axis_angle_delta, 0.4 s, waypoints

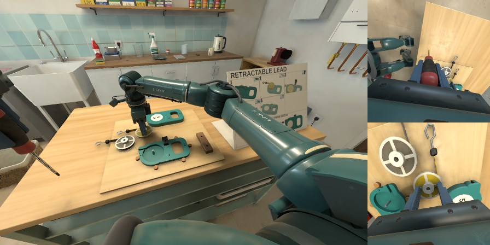R 555 -23 36, -1 0 -100, 100 -10 -1, 42. L 386 207 233, 0 1 -100, 99 -10 0, 29. Base. Camera 109 -33 395, 73 -30 -62, -38 -93 0

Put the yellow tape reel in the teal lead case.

right position: 0.0 0.1 0.1; gripper: 0.0
left position: 0.0 0.0 0.0; gripper: 0.0
base: 0.0 0.0 0.0
